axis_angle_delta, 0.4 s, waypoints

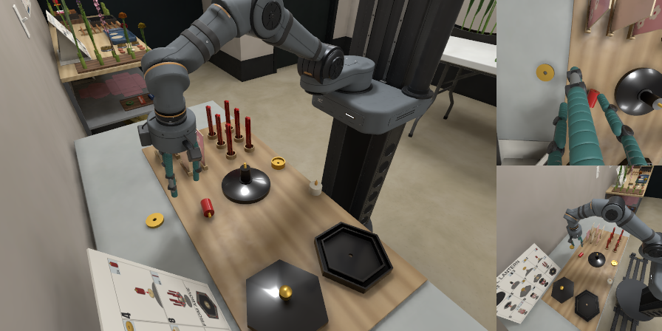R 691 28 117, 5 -15 -99, -65 -76 8, 70. Base. Camera 808 582 594, -39 -67 -63, -85 53 -3

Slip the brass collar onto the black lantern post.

position: 5.3 -1.0 -3.0; rotation: -0.04 -0.06 1.00 36.5
base: 0.0 0.1 0.0
